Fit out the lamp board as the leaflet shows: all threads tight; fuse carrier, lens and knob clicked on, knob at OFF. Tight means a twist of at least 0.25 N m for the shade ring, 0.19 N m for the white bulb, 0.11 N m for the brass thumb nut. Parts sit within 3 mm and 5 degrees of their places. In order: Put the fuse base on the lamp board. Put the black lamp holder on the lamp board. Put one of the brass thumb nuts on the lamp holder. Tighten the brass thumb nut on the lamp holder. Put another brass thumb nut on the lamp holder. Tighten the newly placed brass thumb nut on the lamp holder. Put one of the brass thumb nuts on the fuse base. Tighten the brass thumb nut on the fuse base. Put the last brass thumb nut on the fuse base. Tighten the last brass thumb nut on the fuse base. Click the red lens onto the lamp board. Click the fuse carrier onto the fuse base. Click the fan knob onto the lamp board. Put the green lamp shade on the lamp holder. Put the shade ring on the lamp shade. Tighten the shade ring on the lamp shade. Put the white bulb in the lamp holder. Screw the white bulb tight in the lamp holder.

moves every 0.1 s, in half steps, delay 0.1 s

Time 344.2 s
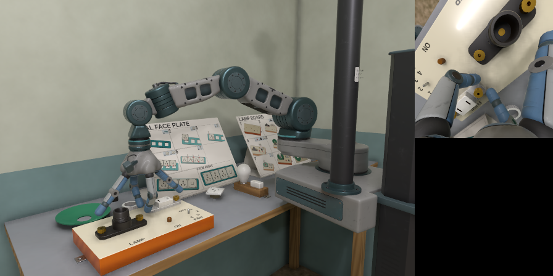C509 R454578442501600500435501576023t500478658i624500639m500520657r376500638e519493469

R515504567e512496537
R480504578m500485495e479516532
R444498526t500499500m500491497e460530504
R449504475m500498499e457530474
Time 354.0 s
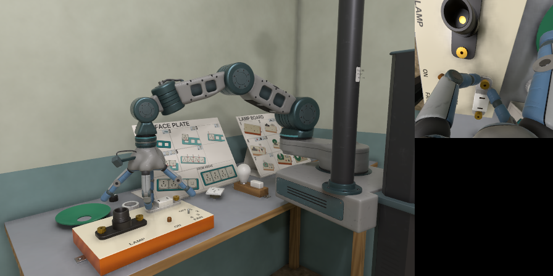C509 R457577445500600500487500599026t500478658i624500638m500523657r376500638e521491472

R500500500500468500500m500499500
R500500498500468500500
R500500498500466500500
R500500498500466500500
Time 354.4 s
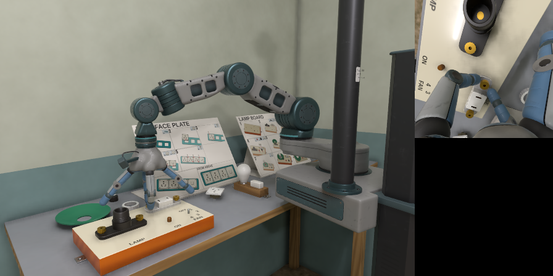C509 R457577446500600500467500594025t500478658i624500638m500522658r376500638e521491472

R500500500500468500500e502506502
R500500500500468500500
R502500500500468500500
R500502484500476500500
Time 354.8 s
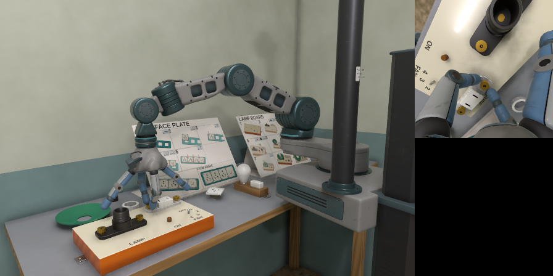C509 R457577445500600500442500581025t500478658i624500638m500522658r376500638e521492472

R502504460500488500500
R514506464
R538506500
R531502543m500492498
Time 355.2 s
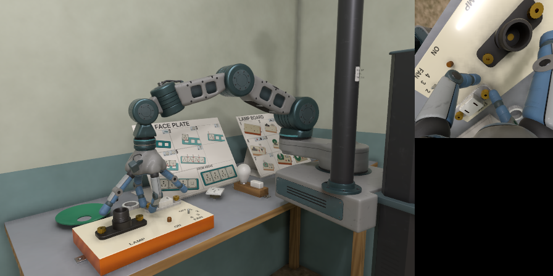C509 R458577440499600500435500576033t500478658i624500638m500530660r376500638e521492470

R495504573m500485495
R453500547m500484495
R440504500m500495498e459534490
R465500457m500501500
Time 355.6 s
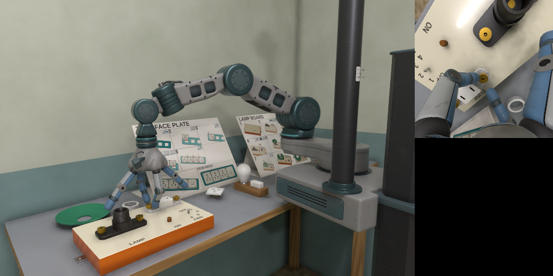C509 R457578450501600500435501576026t500475659i624500638m500520657r376500638e521492475

R512500438t500511496m500503501
R552500456
R562496502t500501500
R533500547
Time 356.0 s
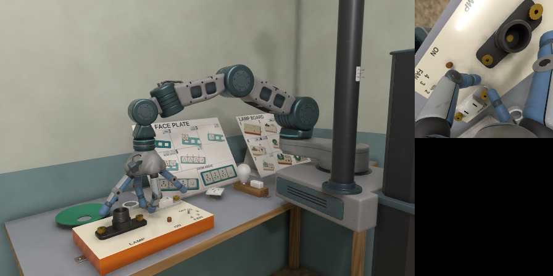C509 R458577439499600499435500576028t500479657i624500638m500526659r376500638e520493469

R498510581m500493498
R459514554m500495499
R438506500
R465498457m500501500
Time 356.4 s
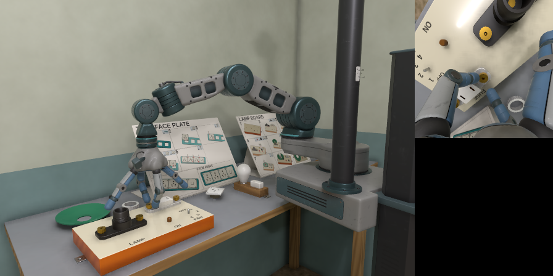C509 R456578450502600500435501576030t500471660i624500638m500521657r376500638e521492475

R510502437t500511496e509506469
R552500454t500506497
R562496500t500501499
R533500545m500497499
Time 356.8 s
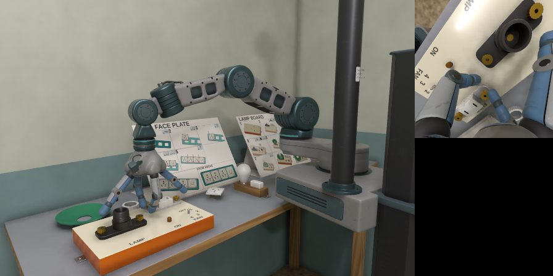C509 R458577439499600499435500576030t500480657i624500638m500528659r376500638e521493469

R496506579t500499501m500488497
R455498549m500485496
R440502500m500495498
R463500470500510502500m500499500
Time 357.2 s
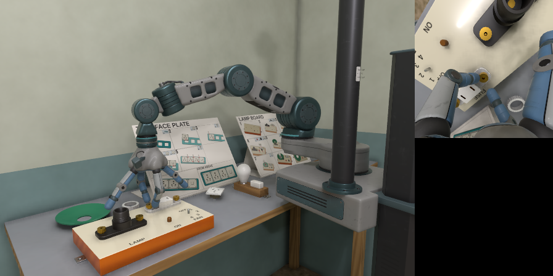C509 R456578450502600500435501576030t500472660i624500638m500520657r376500638e521492475

R506498477500526502500t500511496m500502500
R537496492500528502500t500508497
R528492499t500502499
Rt500499500
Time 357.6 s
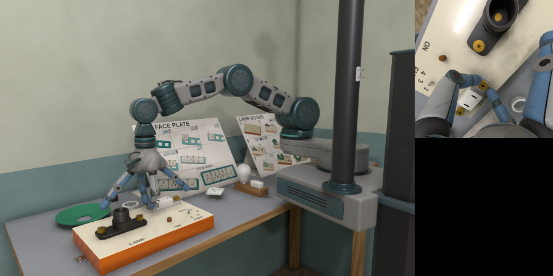C509 R457577446500600500447500585022t500480657i624500638m500521657r376500638e520492472

R498502498t500498501
R502500500
R502498500500506500500t500504500m500496500
R500500500500514500500t500505500
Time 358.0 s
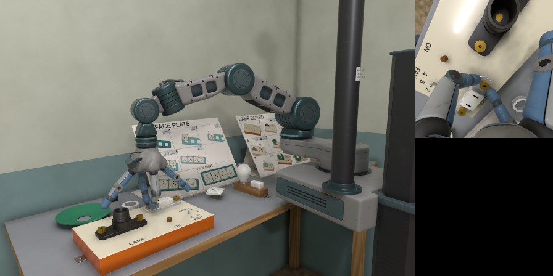C509 R457577445500600500447500585024t500479658i624500638m500521657r376500638e521492472

R500500500500514500500t500505500
Rt500505500m500501500
Rt500505500
Rt500501500m500499500
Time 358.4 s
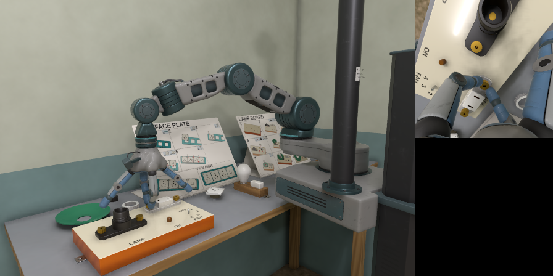C509 R457577445500600500454500589016t500485658i624500638m500520657r376500638e521491472

R500502502t500504497i498500502m500490496r502500502
R500506502i497500503r504500504
R500506500500506500500t500504497i496500503r505500504
R500506500500516498500i495500504r504500504e496508500
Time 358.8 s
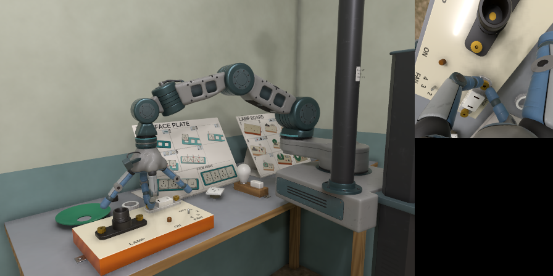C509 R457577445500600500454500589013t500486657i622500639m500518657r378500640e521491472

R500504500500524498500m500493497
R502504500500526500500t500504499r502500502
R502504500500526500500i498500502r500500499
R502504500500526500500
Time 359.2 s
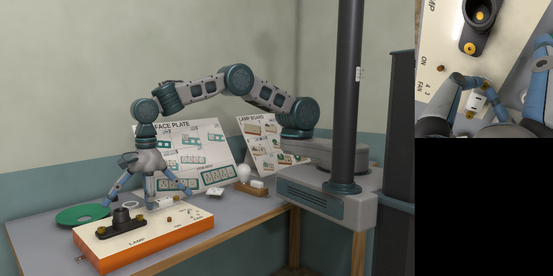C509 R457577445500600500470500595013t500486657i618500643m500517657r382500643e521492472

R500506500500528500500
R502504500500528500500
R502504500500520498500
hold
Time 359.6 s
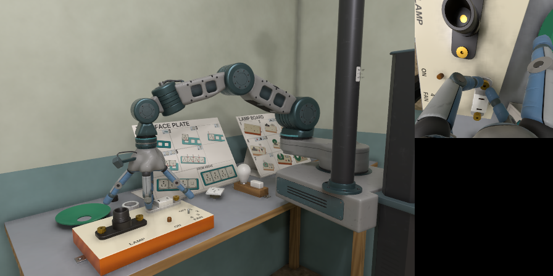C509 R457577445500600500489500599013t500486657i617500644m500517657r381500643e521491472

R500506500500502500500
hold
hold
R502500500t500502499m500497499
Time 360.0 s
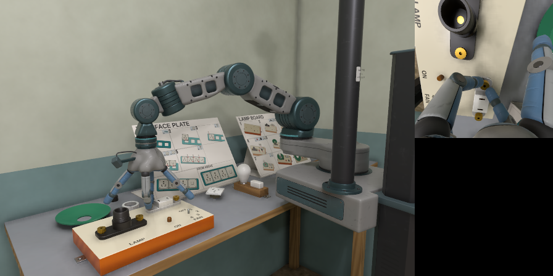C509 R457577445500600500491500600013t500486657i617500644m500517657r381500643e521491472

R502496500t500501500m500501500
R500496500t500498500m500502500
R500498500t500496500m500504500
hold
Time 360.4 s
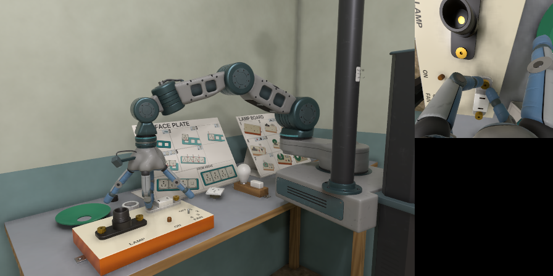C509 R457577445500600500491500600015t500485657i617500644m500519657r381500643e521491472

Rt500495500i503500498m500501500r498500498
R500500500500496500500i505500496r497500497
R500500500500478500500t500497500i506500495m500500501r496500496
R500502500500460500500m500501501e502508502
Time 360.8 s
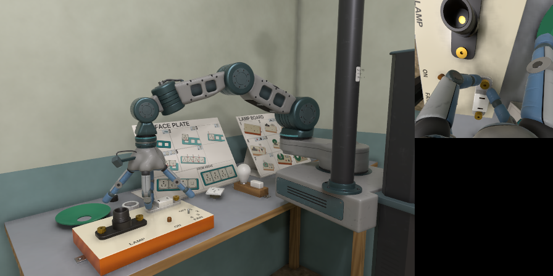C509 R457577445500600500488500599022t500480657i620500642m500521657r379500641e521491472

R500502500500450500500i503500497r498500498
R500500500500452500500
R500498500500470500500r499500499
hold
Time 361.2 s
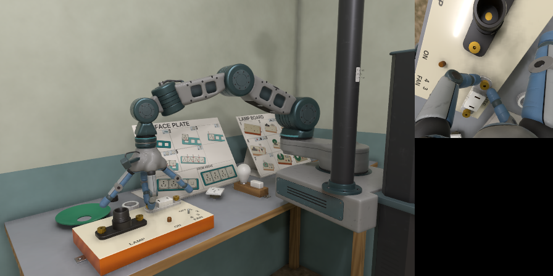C509 R457577445500600500455500590024t500479657i623500639m500521657r377500638e521492472

hold
R500500500500500500500
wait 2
Rt500504500m500495500
hold
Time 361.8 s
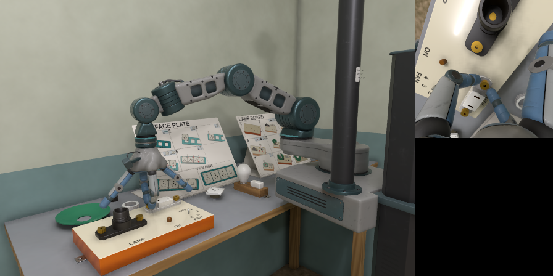C509 R457577445500600500454500589024t500479657i624500639m500521657r376500638e521492472

Rt500504500m500495500
R500502500t500504500m500500499
Rt500504500m500500499
Rt500504500
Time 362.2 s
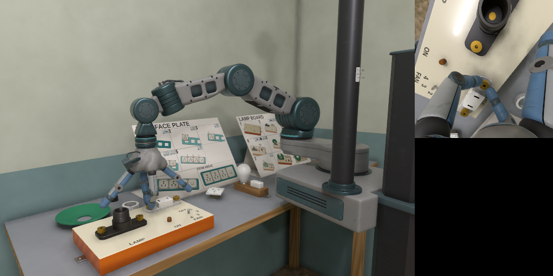C509 R457577446500600500454500589016t500484657i624500639m500519658r376500638e521492473

Rt500503498m500492497r500500501
Rt500503498i499500501m500490496r503500503
Rt500503498i498500502m500490496r505500504
Ri497500503m500492497
Rr504500503
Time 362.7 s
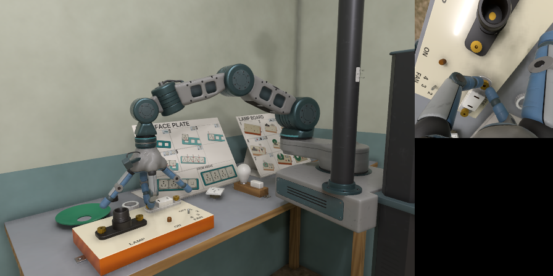C509 R457577446500600500454500589012t500486657i623500639m500517657r378500640e521492473

Rr503500502
Ri499500501r502500502
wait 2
R502504498
R502506498500502500500
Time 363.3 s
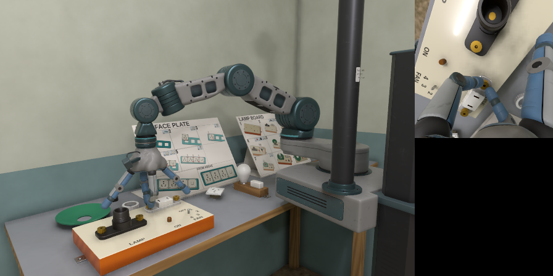C509 R457577446500600500454500589011t500486657i620500642m500516657r383500644e521492473

R502506500500510500500
R502506500500520500500
R502506500500526500500
R502506498500528498500
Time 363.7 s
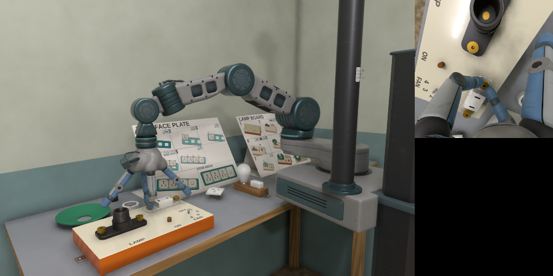C509 R457577446500600500463500593011t500486657i620500642m500516657r383500644e521492472

R502506498500526498500
R502506500500526500500
R502506500500526500500
R502506500500524498500
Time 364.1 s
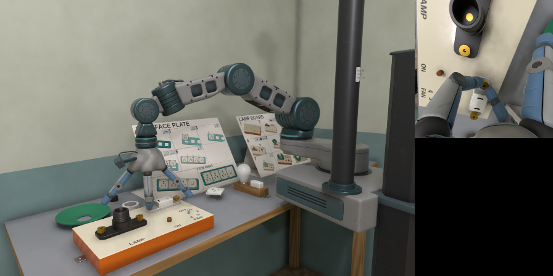C509 R457577446500600500482500598011t500486657i620500642m500516657r383500644e521491472

R502506498500516498500
hold
R502506500
hold
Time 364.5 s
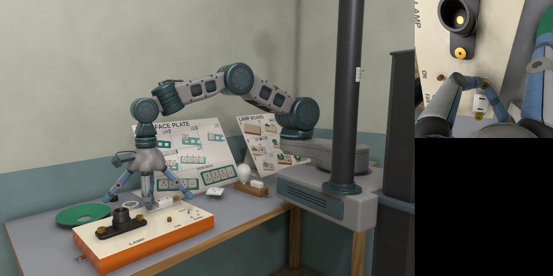C509 R457577446500600500491500600011t500486656i620500642m500516657r383500644e521491472

Rm500495498
R502502500t500501499m500498499
R502498500t500499500m500501500
R502498500t500496500m500503500
Rt500495500m500504500
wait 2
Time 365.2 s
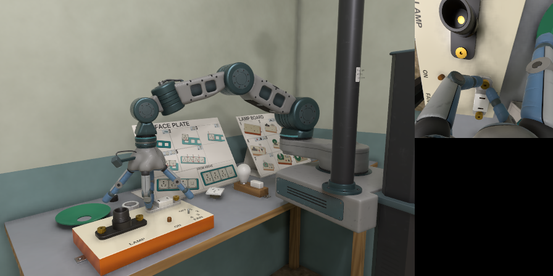C509 R457577445500600500491500600018t500483656i620500642m500519657r383500644e521491472

R500500500500478500500t500498501i502500498r497500497
R500500502500458500500t500498501r495500496e500508502
R500500502500448500500i503500497r495500495
R500500502500452500500r496500497
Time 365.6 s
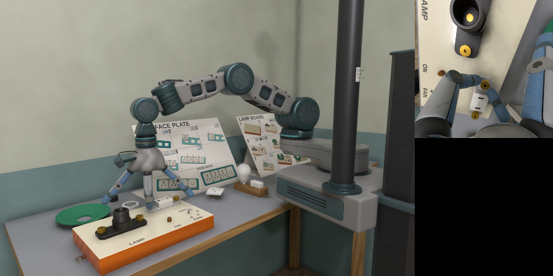C509 R457577445501600500476500597022t500480657i621500641m500521657r381500642e521492472

R500500500500470500500t500499500i502500498r497500498
hold
R500500498
R500500498500500500500
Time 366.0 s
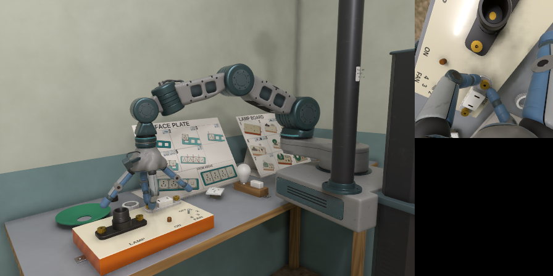C509 R457577446501600500454500589024t500479657i623500639m500521657r376500638e521492473

hold
hold
R500500500500488500500
R500502500500476500500
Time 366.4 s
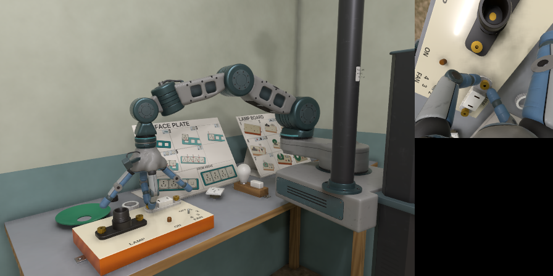C509 R457577445501600500454500589024t500479657i624500638m500521657r376500638e521492472

R500502500500472500500
R502502496500472500500
R501504474500482500500
R507504455
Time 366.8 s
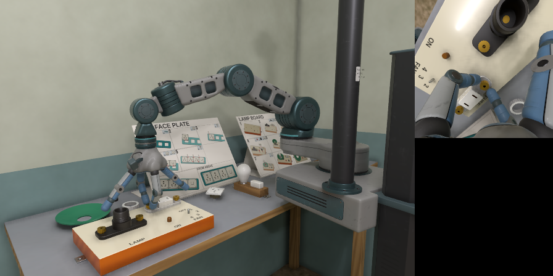C509 R457577445501600500440500580024t500479657i624500638m500521657r376500638e521492472

R526504479
R540504520500500500500m500493498
R514502561m500488496e514500537
R470502563m500482494
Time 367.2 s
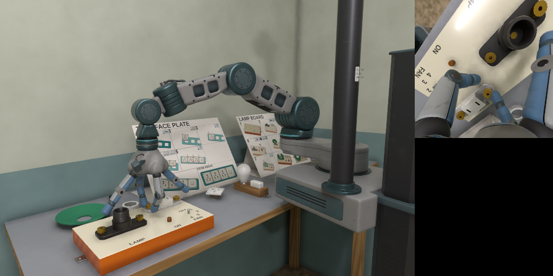C509 R460578442500600500435499576038t500479657i624500638m500535661r376500638e523491471

R440502524m500491497
R449502477m500498500
R484500445t500508498m500502501
R534502442t500510497m500503501
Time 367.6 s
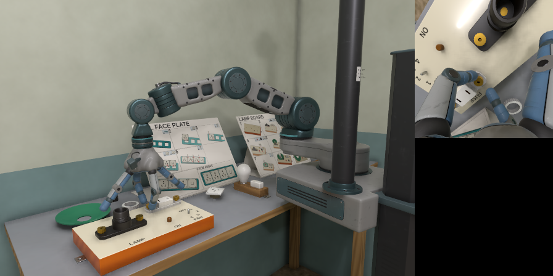C509 R453578447501600500435501576028t500471659i624500638m500518656r376500638e518495472

R562496476t500502500
R553496525
R515506567
R483512584t500499500m500492498
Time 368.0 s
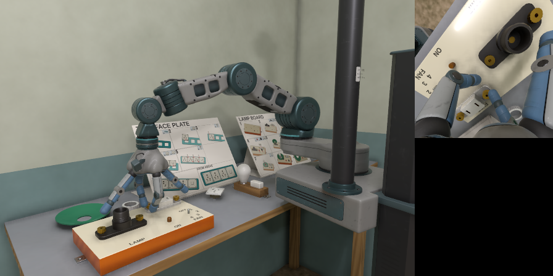C509 R458576440497600499434499575030t500479658i624500638m500528659r376500638e524491471

R447512532e458532506
R449504475m500499500e462532478
R482500440t500506498m500501500e488512465
R528504437t500511496e519492470
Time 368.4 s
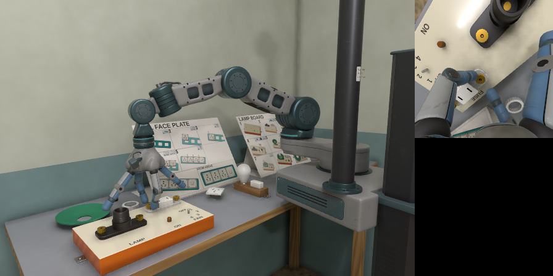C509 R454577448501600500435501576032t500470660i624500638m500520657r376500638e518495473

R560496474t500504499e540478496
R553494525t500501500
R515504567t500499500m500494498
R480514580m500491498
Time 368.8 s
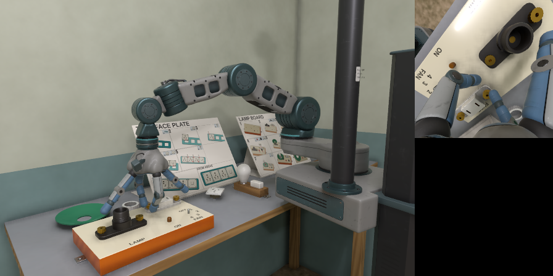C509 R459576440497600499434499576030t500480657i624500638m500529659r376500638e524491471

R443512532t500499500m500496500
R448502481500504498500m500499500
R480496464498518504500t500506499m500501500
R522500482500530502500t500512497
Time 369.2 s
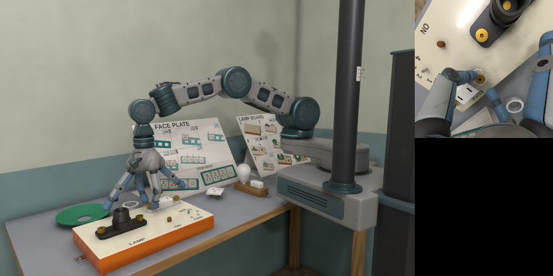C509 R455578450502600500435501576032t500469660i624500638m500520657r376500638e518494473

R536494496500522502500
Rt500501499
Rt500499500
hold
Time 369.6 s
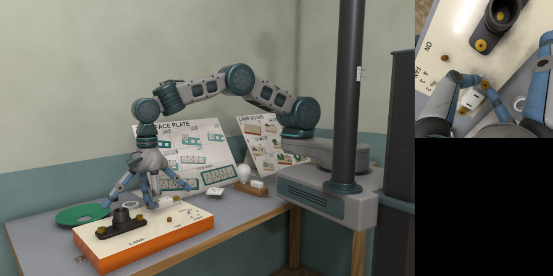C509 R458577446500600500447500585022t500480657i624500638m500521657r376500638e521492473

hold
hold
R500500498500508500500t500504500m500496500
R500498500500516500500
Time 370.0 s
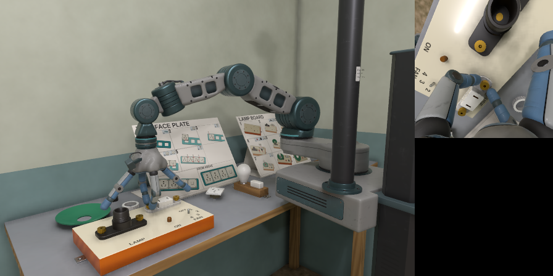C509 R457577445500600500447500585024t500479657i624500638m500521657r376500638e521492472

R500498500500514500500t500504500m500496500
Rt500504500m500501500
Rt500504500
Rt500501500m500499500
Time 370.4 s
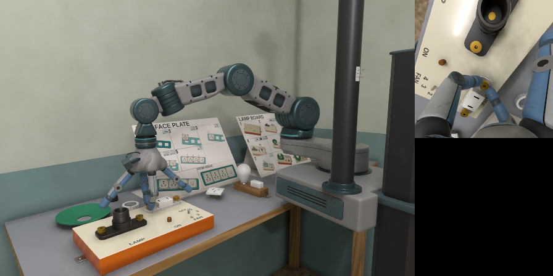C509 R457577445500600500454500589017t500484657i624500638m500519658r376500638e521492472

R500504500t500504497i498500502m500490496r501500501
R500506502i496500504r502500502
R500506502500510500500t500504498i495500504r503500503e500510502
R502504500500520500500i497500502
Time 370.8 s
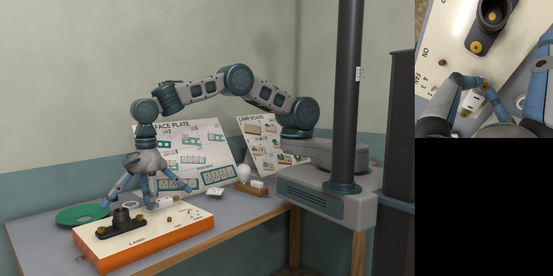C509 R457577445500600500454500589014t500485656i622500640m500518657r377500639e521492472

R502504500500526500500i498500501
R502504500500528500500i498500502r501500501
R502504500500526500500
R500504500500526498500
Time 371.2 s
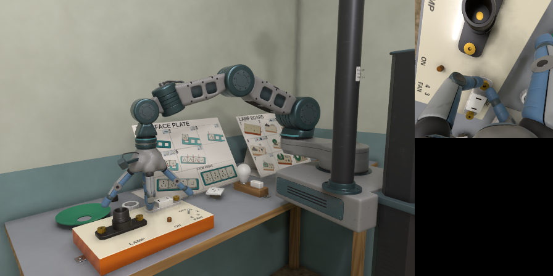C509 R457577445500600500470500595014t500485657i619500643m500518657r379500641e521492473

R500504500500526498500
R500506500500526500500i502500498
R502504500500516500500
hold
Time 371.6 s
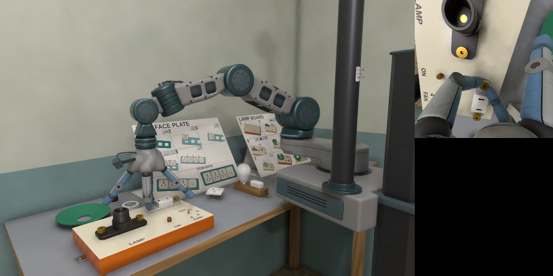C509 R457577445500600500489500599014t500486657i618500644m500518657r380500641e521492472

Ri498500502
hold
Rt500503499i498500501m500494498
R500500500t500501499i501500499m500498499
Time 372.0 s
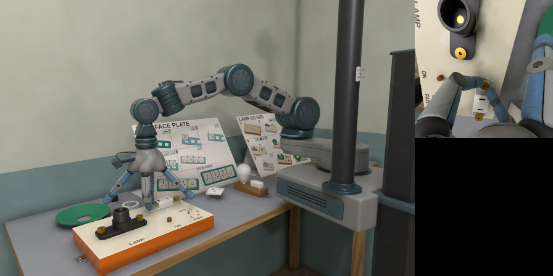C509 R457577445500600500491500600013t500486657i618500644m500518657r380500641e521492472

R500496500t500499500i502500498m500501500
R500496500t500497500i502500498m500503500
Rt500497500i501500499m500503500
Rt500496500
